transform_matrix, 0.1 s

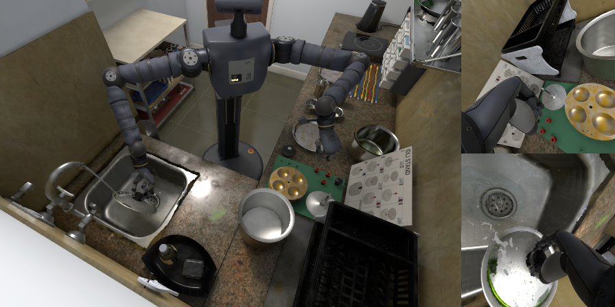R 446 -583 42, 63 -62 -47, 19 71 -68, 31, tips 15 27 124, 24 71 125, 6 74 125, -10 43 56, -22 42 51. L 585 208 244, 0 0 -100, -100 -9 0, 0, tips 21 -44 80, 17 -47 124, 6 -44 75, -10 -40 66, -22 -39 60. Base. Camera 1012 -303 1028, -56 16 -81, 26 96 1
right matrix: -0.752 0.189 0.632 0.446 -0.342 0.708 -0.618 -0.583 -0.564 -0.681 -0.467 0.042; gripper: 0.031; thumb: 0.015 0.027 0.124; index: 0.024 0.071 0.125; middle: 0.006 0.074 0.125; ring: -0.010 0.043 0.056; little: -0.022 0.042 0.051
left matrix: 0.085 -0.996 0.005 0.585 -0.996 -0.085 -0.005 0.208 0.005 -0.005 -1.000 0.244; gripper: 0.000; thumb: 0.021 -0.044 0.080; index: 0.017 -0.047 0.124; middle: 0.006 -0.044 0.075; ring: -0.010 -0.040 0.066; little: -0.022 -0.039 0.060
base: 0.000 0.000 0.000

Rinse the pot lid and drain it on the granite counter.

right matrix: -0.742 0.228 0.630 0.449 -0.302 0.725 -0.618 -0.582 -0.598 -0.649 -0.469 0.042; gripper: 0.016; thumb: 0.018 0.055 0.114; index: 0.022 0.055 0.121; middle: 0.006 0.061 0.121; little: -0.021 0.041 0.051
left matrix: 0.085 -0.996 0.005 0.585 -0.996 -0.085 -0.005 0.209 0.006 -0.005 -1.000 0.244; index: 0.017 -0.048 0.125; middle: 0.006 -0.044 0.074
